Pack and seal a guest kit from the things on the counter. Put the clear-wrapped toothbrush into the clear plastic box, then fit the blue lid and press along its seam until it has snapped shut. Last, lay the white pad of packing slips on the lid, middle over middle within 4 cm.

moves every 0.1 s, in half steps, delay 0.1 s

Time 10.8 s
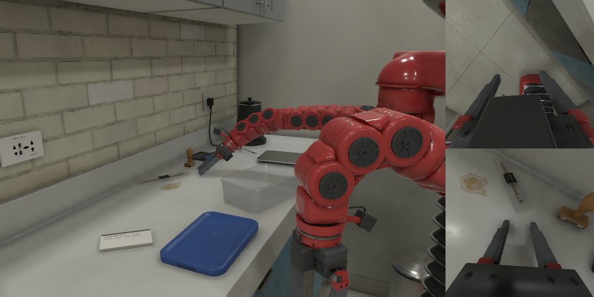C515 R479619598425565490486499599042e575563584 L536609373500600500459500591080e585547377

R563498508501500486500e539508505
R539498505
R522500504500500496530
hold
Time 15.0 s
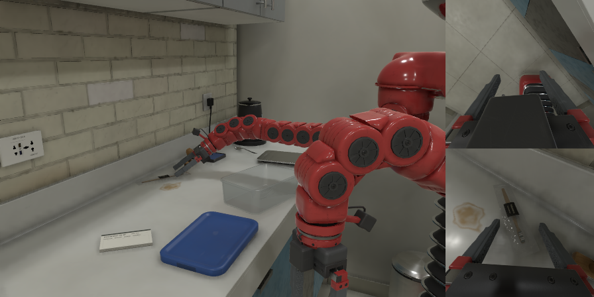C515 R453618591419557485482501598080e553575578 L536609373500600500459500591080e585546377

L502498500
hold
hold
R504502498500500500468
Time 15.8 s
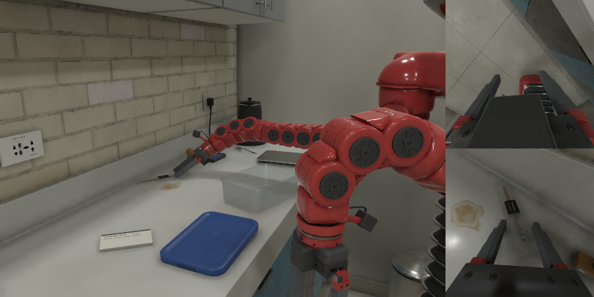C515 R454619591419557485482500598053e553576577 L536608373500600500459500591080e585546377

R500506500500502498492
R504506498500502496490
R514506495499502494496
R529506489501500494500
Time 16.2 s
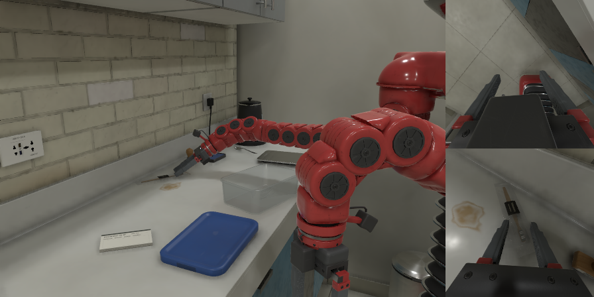C515 R454618591419557485482500598042e553576578 L536609373500600500459500591080e585546377

R541506486501500492500
R537506489
hold
R512506495
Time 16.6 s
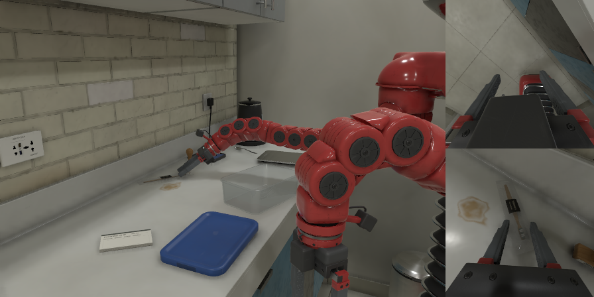C515 R458618590420559487483499598041e558578577 L537608373500600500459500591080e585546377

hold
L500498500
L502498500
R502498500500500500500
hold
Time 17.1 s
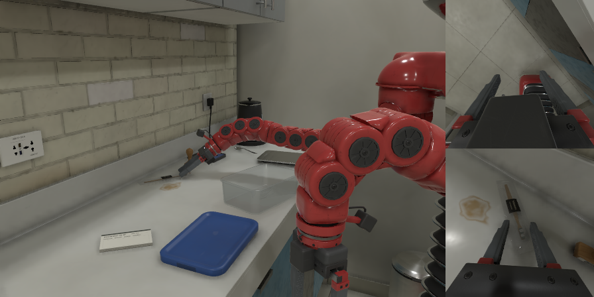C515 R459618589420559486482499598041e559579577 L536609373500600500459500591080e585546377

hold
L502498500
hold
R504498500500500500539
hold
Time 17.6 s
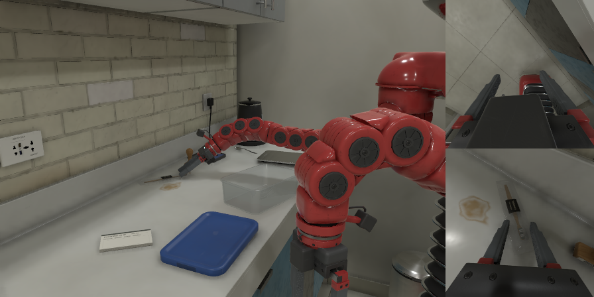C515 R458618589420559486482499598041e559579577 L536609373500600500459500591080e585546377

hold
R502496500
hold
hold
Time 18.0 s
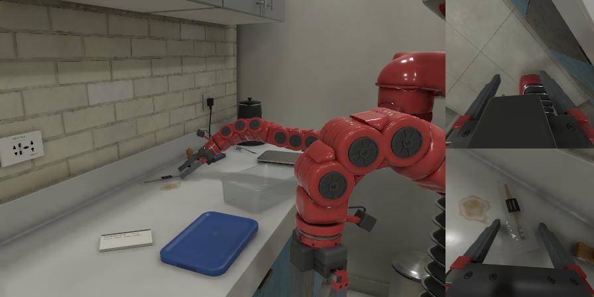C515 R459619590420559486482499598080e559579577 L536609373500600500459500591080e585546377

R504498498
R506504495498500498500
R505506489
R504504482499500494500
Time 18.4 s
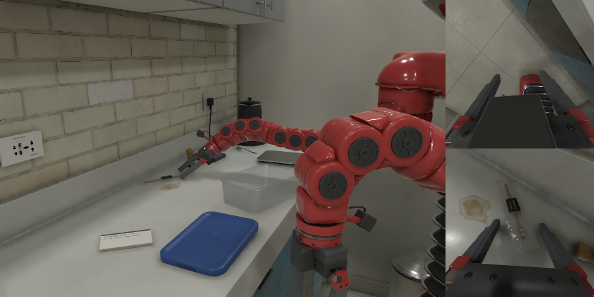C515 R459619589420559486482499598080e559579577 L536609373500600500459500591080e585546377

R503502470501498492500
R502500454503494488500
R499500442503492486500
R494500438503490484500
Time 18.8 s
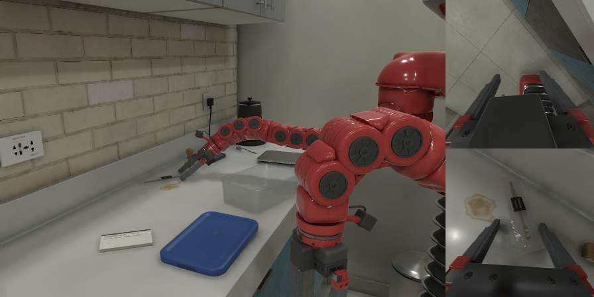C515 R459620584424563485481500598080e558576575 L536608373500600500459500591080e585546377

R490500439503490486500
R489500451503492488500
R502498504500500500500
hold
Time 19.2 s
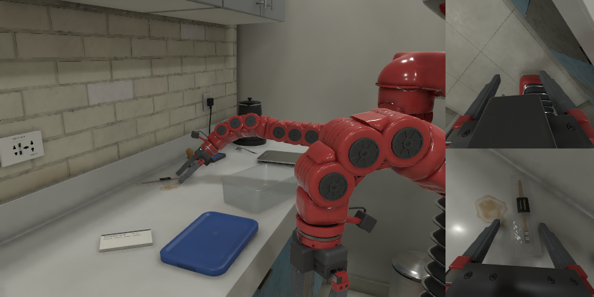C515 R458620579427566484478500598080e556573574 L536609373500600500459500591080e585546377

hold
R502496500
hold
R504496498
R507496493500496500500
R511498489500492500500
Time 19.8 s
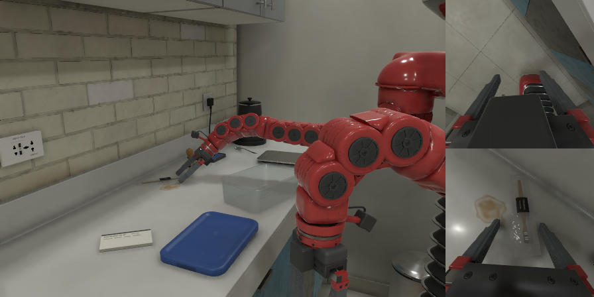C515 R458620579427566483478500598080e555573574 L536609373500600500459500591080e585546377

R511498489500492500500
R509498491500494500500
hold
R504498498500498500462
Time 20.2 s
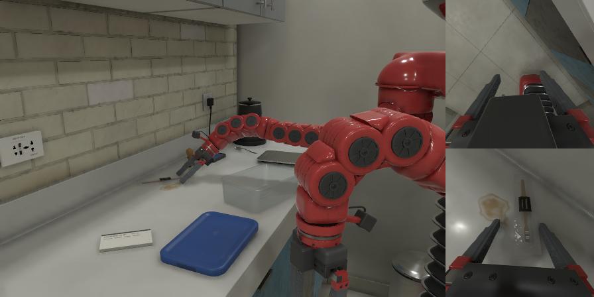C515 R459620578428566481475500597080e556574574 L536609373500600500459500591080e585546377

hold
hold
hold
hold
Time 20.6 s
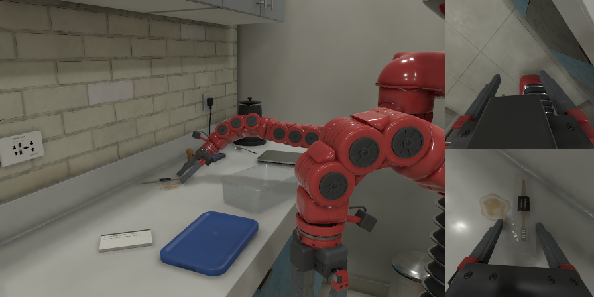C515 R460620578428566480474500597053e556574574 L536609373500600500459500591080e585546377

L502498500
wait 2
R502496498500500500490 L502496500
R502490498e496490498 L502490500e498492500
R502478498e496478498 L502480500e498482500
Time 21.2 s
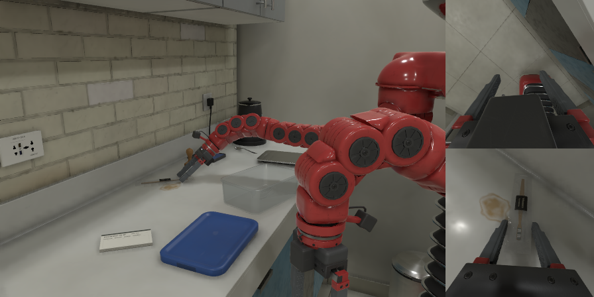C515 R459620578428566480474500596048e556574574 L536608373500600500459500591080e585546377

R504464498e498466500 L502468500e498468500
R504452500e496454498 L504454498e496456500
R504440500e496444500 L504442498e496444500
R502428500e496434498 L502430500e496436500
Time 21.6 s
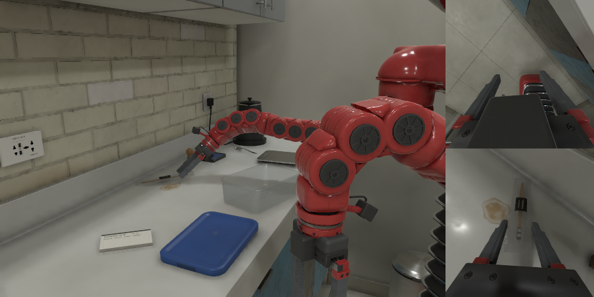C515 R459613578428567480474500596050e556568574 L536602373500600500459500591080e585540377

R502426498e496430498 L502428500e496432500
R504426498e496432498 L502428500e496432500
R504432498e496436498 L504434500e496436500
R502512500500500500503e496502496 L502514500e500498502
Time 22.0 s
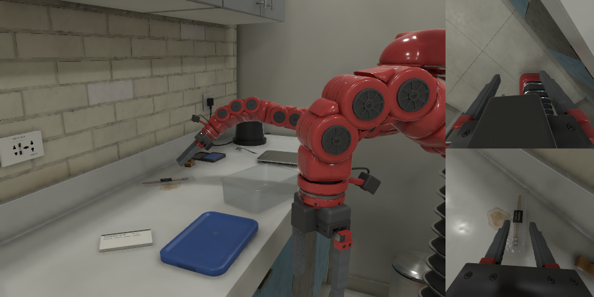C515 R459603578428567480474500596038e556559574 L536592373500600500459500591080e585532377

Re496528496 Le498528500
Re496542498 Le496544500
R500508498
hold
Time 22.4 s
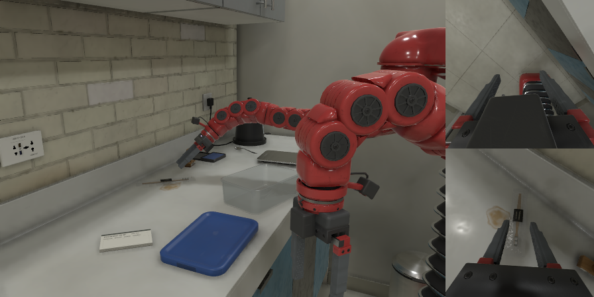C515 R459607578428567480474500596041e556561574 L536596373500600500459500591080e585534377

R504496498500500500530
R496504496
R487516491500502500500
R477528488502504498500
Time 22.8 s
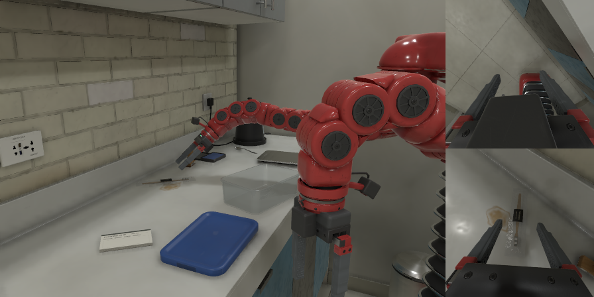C515 R459607578428567480474500596071e556561574 L536595373500600500459500591080e585534377

R473536486502506498500
R468538485502506498500 L504498498
R471538487502506498500
R483538490
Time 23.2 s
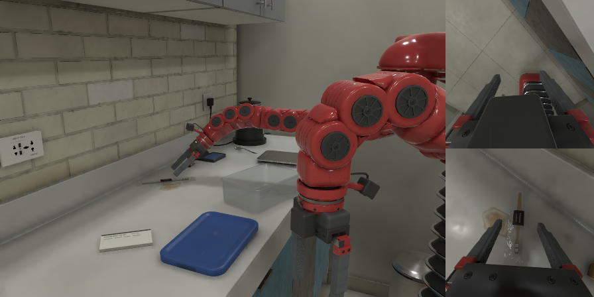C515 R454613576428568482476500597071e551562571 L536595373500600500459500591080e585534377

R493536495
R500528498
R502518498
hold
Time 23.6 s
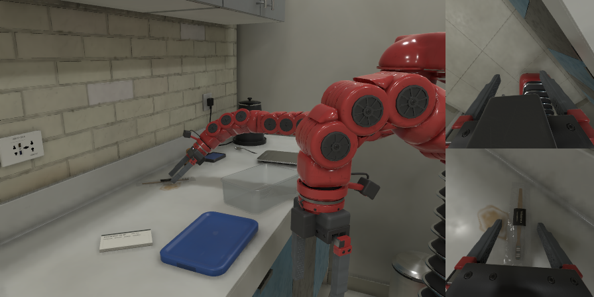C515 R452619575429568483477500597071e548564569 L536595373500600500459500591080e585534377

L502498500
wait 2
R502500498
R502502498
R502504498
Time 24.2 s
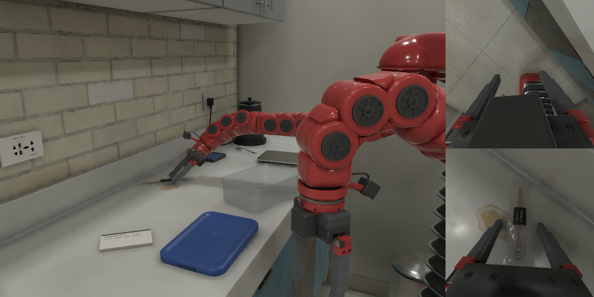C515 R452620575429568483477500597071e547565569 L536595373500600500459500591080e585534377

R502506498
R502498500
hold
hold
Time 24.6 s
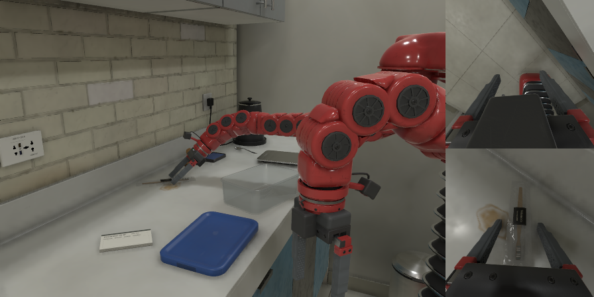C515 R452620575429568483477500597071e547566569 L536595373500600500459500591080e584534377

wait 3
R502498498
R500500498500502500470
hold
hold
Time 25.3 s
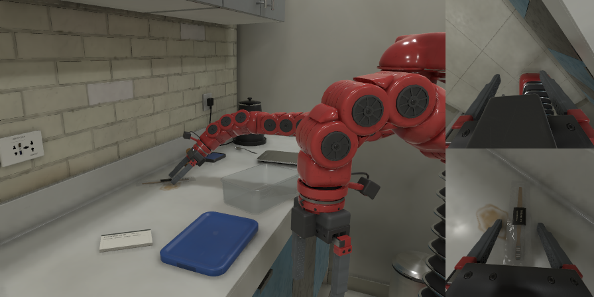C515 R452620575429568484478500597064e547565569 L536595373500600500459500591080e585534377

hold
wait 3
R504500498500500500490
hold
hold
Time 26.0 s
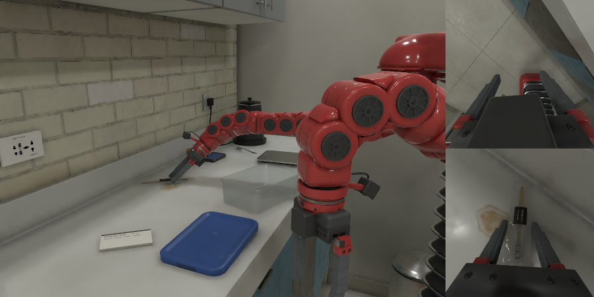C515 R452620575429568484478500598048e547565568 L536595373500600500459500591080e585534377

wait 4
R502498498 L502496500
R502488498e496492496 L502488500e496488498
R502476498e496480496 L502474500e496474498
R502458498e496464496 L502458500e496458500
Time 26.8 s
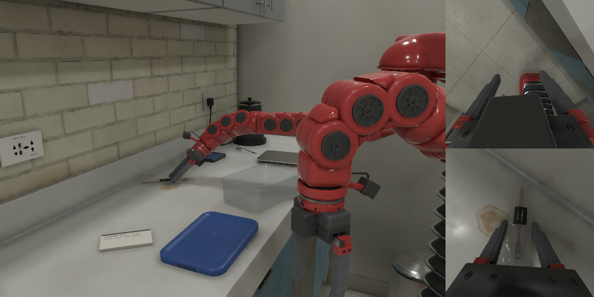C515 R452619575429568484478500598048e547564568 L536594373500600500459500591080e585532377

R504442500e498448500 L504444500e496444498
R506428499e500436500 L504432500e496434500
R506430499e500436500 L504434498e498434498
R504432498e498438498 L502434498e496436498
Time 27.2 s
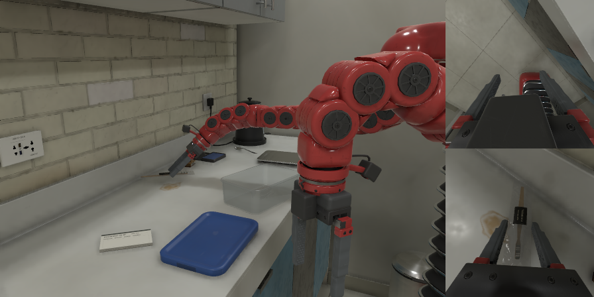C515 R452612575429568484478500598048e547557568 L536587373500600500459500591080e585526377

R504436496e496438498 L502436500e496436500
R502436498e496440498 L502438500e494436501
R504442498e496446498 L504444500e496444500
R504440498e496446498 L504442500e496442500
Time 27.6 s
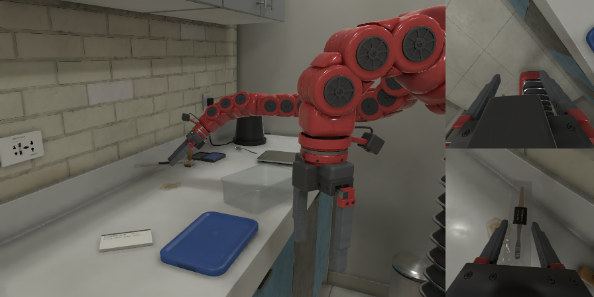C515 R452602575429568484478500598048e547547569 L536577373500600500459500591080e585515377

R504440498e496446498 L504442500e496442500
R504440498e496442498 L502442500e496442500
R504440500e496442498 L502442498e496442500
R504444498e496446498 L502446498e496446500
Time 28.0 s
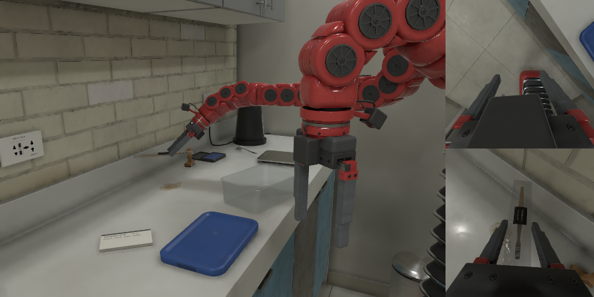C515 R452593575429568484478500598048e547538569 L536568373500600500459500591080e585506377

R504450500e496452498 L504450500e496452500
R504448498e496452498 L504450500e496452500
R504446498e496450498 L504448500e496450500
R504444498e496450496 L504448498e496448500
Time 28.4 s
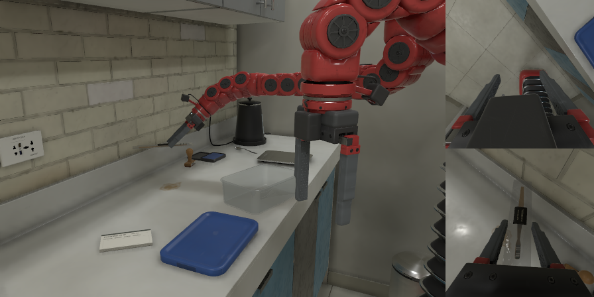C515 R452585575429568484478500598048e547530569 L536560373500600500459500591080e585498377

R504452500e496454496 L504454498e494454501
R504464498e496466496 L504466500e496466500
Re496482496 Le496482500
hold
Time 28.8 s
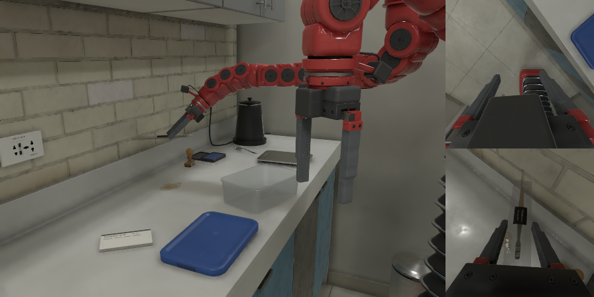C515 R452577575429568484478500598048e547523569 L536552373500600500459500591080e585491377

L502496498
hold
hold
hold
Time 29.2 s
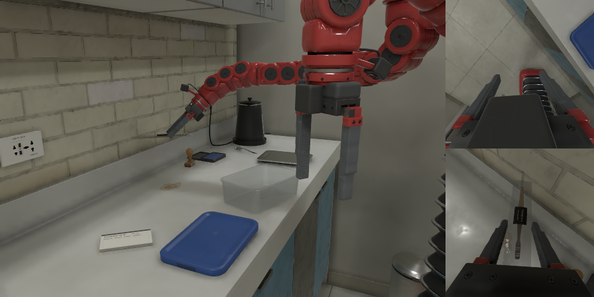C515 R452576575429568484478500598048e547522568 L536552373500600500459500591080e585490377

hold
Re497516492
Re495530488
Re495536484
R504496500500500502500e493538485
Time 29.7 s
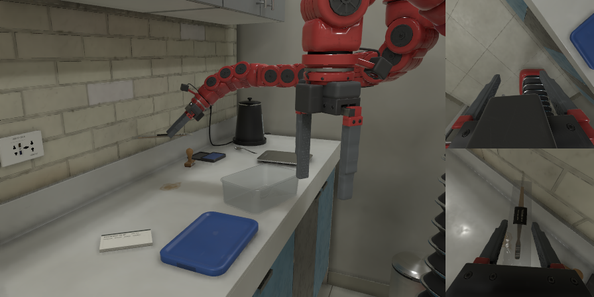C515 R452576575429568484478500598048e547524568 L536552373500600500459500591080e585490377

Re493530485
R502496500e491518485
Re489510485
hold
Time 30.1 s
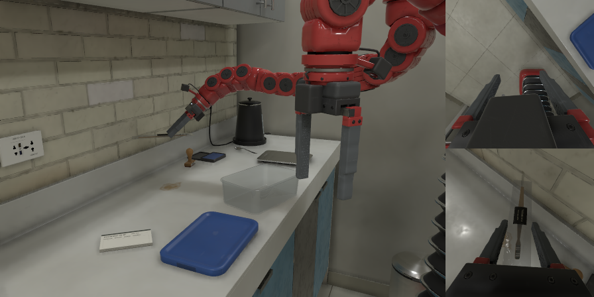C515 R452576575428568484478500598048e547530565 L536552373500600500459500591080e585490377

hold
Re489494485
hold
R504496498e486486481
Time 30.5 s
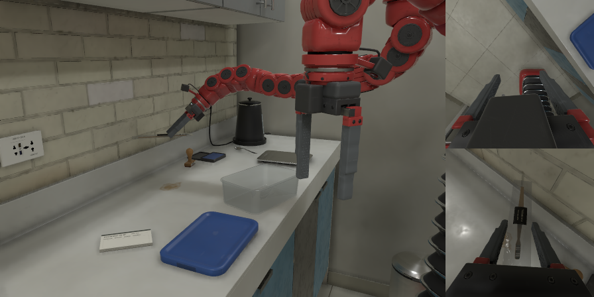C515 R452576575428568483478500597048e546531564 L536552373500600500459500591080e585490377

R504496500502500500500e486480481
Re486476481
R502496500e484470483
R513496493500498498500e497484484
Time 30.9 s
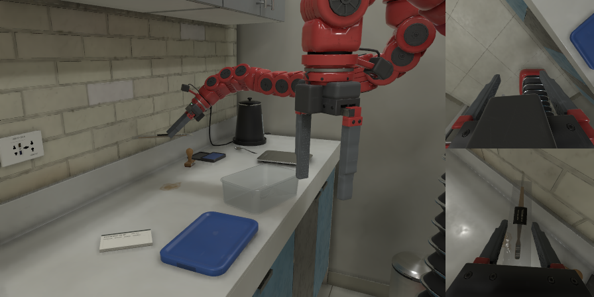C515 R452576575428568484478500597048e545529561 L536552373500600500459500591080e585490377

R537500485502496496500
R564498470501490494500
R590506456503484492500
R608506446503478492500
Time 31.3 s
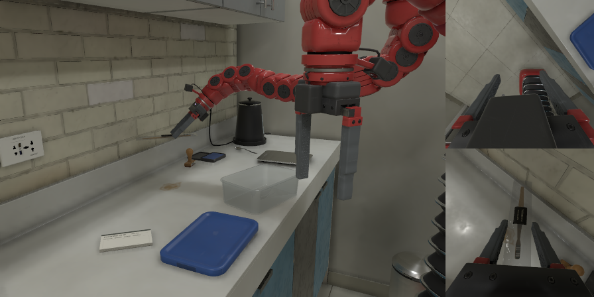C515 R457577572430569483475499597048e547531559 L536552373500600500459500591080e585490377

R621510439503474490500
R629512434501472488500
R634514432501472486500
R636516431503472486500
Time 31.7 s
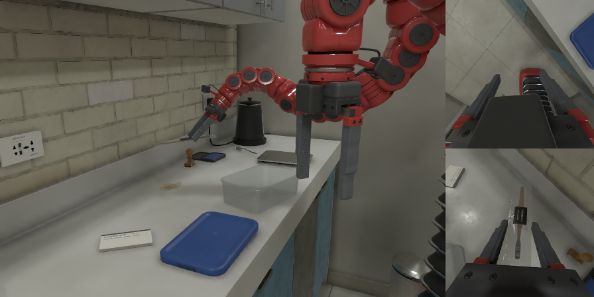C515 R478578562437574476462497593048e566544563 L536552373500600500459500591080e585490377

R638516431503472486500
R639514433503472486500
R639514433503472486500e584512522
R637510435503472488500e590496522
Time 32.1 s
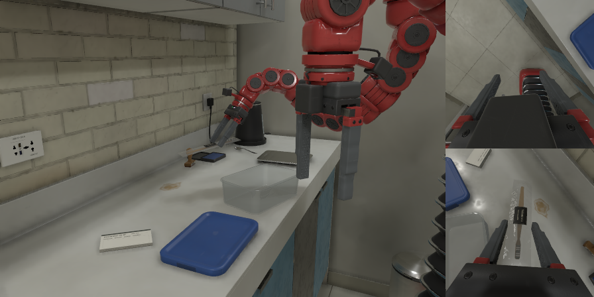C515 R497580552444578472451497587048e578548566 L536552373500600500459500591080e585490377

R639512435503472486500e592482522
R639512433505472486500e588480518
R640512433505474486500
R633510436503474488500
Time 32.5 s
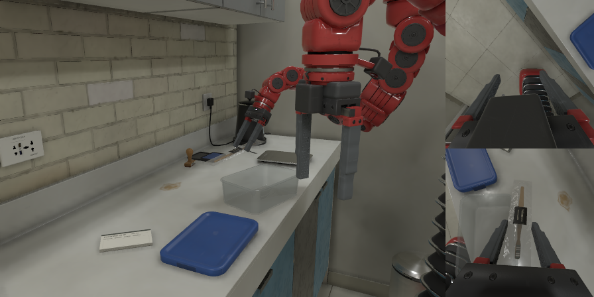C515 R518582542454582468439497579048e593546569 L536552373500600500459500591080e584490377

R612508448501478490500e559492507
R583506462501484490500
R550504479499490494500
R527500489
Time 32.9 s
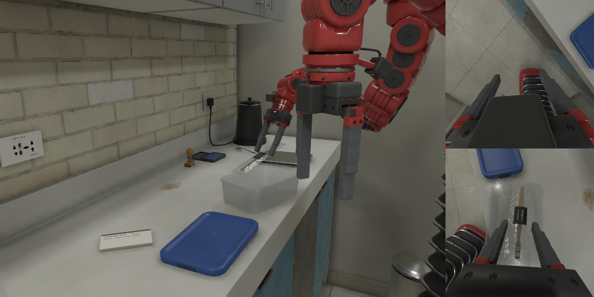C515 R535584534462585465431499572048e604544570 L536552373500600500459500591080e584490377

hold
hold
hold
hold
hold
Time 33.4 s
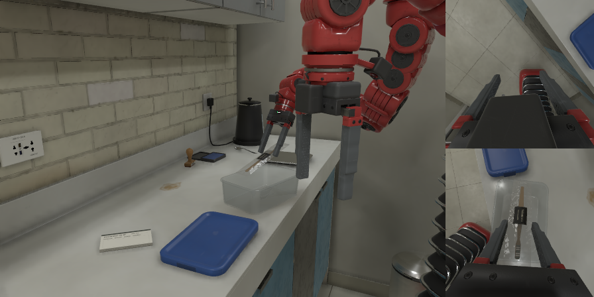C515 R537584533463585464430500571048e606544570 L536552373500600500459500591080e584490377

R500498502
hold
R500498502
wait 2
R496510496
